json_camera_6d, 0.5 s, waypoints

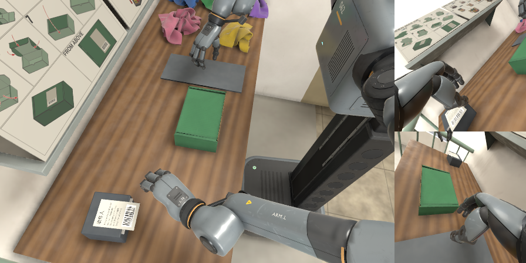R 43 -273 989, 7 60 80, -76 55 -35, 49, tips 17 14 124, 27 79 124, 6 80 124, -16 80 121. L -94 147 672, -44 21 88, 62 78 12, 29, tips 17 -24 124, 26 -69 124, 6 -70 125, -15 -70 121. Base. Camera 808, 2 -56 -83
{"right": {"position": [0.043, -0.273, 0.989], "rotation": [0.648, 0.582, -0.491, -0.758, 0.551, -0.348], "gripper": 0.049, "thumb": [0.017, 0.014, 0.124], "index": [0.027, 0.079, 0.124], "middle": [0.006, 0.080, 0.124], "ring": [-0.016, 0.080, 0.121]}, "left": {"position": [-0.094, 0.147, 0.672], "rotation": [0.655, -0.595, 0.466, 0.617, 0.777, 0.125], "gripper": 0.029, "thumb": [0.017, -0.024, 0.124], "index": [0.026, -0.069, 0.124], "middle": [0.006, -0.070, 0.125], "ring": [-0.015, -0.070, 0.121]}, "base": [0.000, 0.000, 0.000]}

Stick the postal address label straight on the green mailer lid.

{"right": {"position": [0.042, -0.273, 0.990], "rotation": [0.647, 0.584, -0.490, -0.759, 0.552, -0.345], "gripper": 0.049, "thumb": [0.017, 0.014, 0.124], "index": [0.027, 0.080, 0.124], "middle": [0.006, 0.080, 0.124], "ring": [-0.016, 0.080, 0.121]}, "left": {"position": [-0.103, 0.199, 0.634], "rotation": [0.438, -0.743, 0.507, 0.704, 0.634, 0.320], "gripper": 0.029, "thumb": [0.017, -0.024, 0.124], "index": [0.026, -0.069, 0.124], "middle": [0.006, -0.069, 0.125], "ring": [-0.015, -0.069, 0.121]}, "base": [0.000, 0.000, 0.000]}
